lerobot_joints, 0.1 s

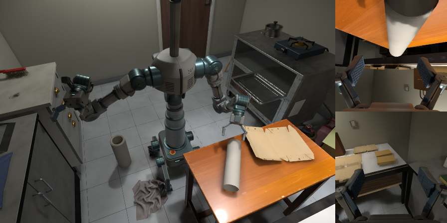R joints 6 60 58 132 -125 76 22, 405 -542 1219, 97 -24 -7, -25 -97 -1, 96. L joints 6 15 9 140 43 -97 165, 425 206 852, 59 -43 -68, 58 82 -2, 96. Torso joints 277. Base. Camera 1001 -309 1712, -71 18 -68, 28 96 -4
{"right_j1.pos": 6.3, "right_j2.pos": 60.0, "right_j3.pos": 57.9, "right_j4.pos": 132.1, "right_j5.pos": -125.4, "right_j6.pos": 75.6, "right_j7.pos": 21.8, "right_grip.pos": 100, "left_j1.pos": 6.3, "left_j2.pos": 15.2, "left_j3.pos": 9.0, "left_j4.pos": 140.5, "left_j5.pos": 43.4, "left_j6.pos": -96.6, "left_j7.pos": 165.1, "left_grip.pos": 100, "t1.pos": 277.2, "forward.pos": 0.0, "left.pos": 0.0, "turn_left.pos": 0.0}

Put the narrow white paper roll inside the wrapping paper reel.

{"right_j1.pos": 6.3, "right_j2.pos": 60.0, "right_j3.pos": 57.9, "right_j4.pos": 132.0, "right_j5.pos": -125.4, "right_j6.pos": 75.6, "right_j7.pos": 21.8, "right_grip.pos": 100, "left_j1.pos": 7.4, "left_j2.pos": 17.0, "left_j3.pos": 12.1, "left_j4.pos": 142.0, "left_j5.pos": 44.8, "left_j6.pos": -100.4, "left_j7.pos": 166.9, "left_grip.pos": 100, "t1.pos": 276.7, "forward.pos": 0.0, "left.pos": 0.0, "turn_left.pos": 0.0}
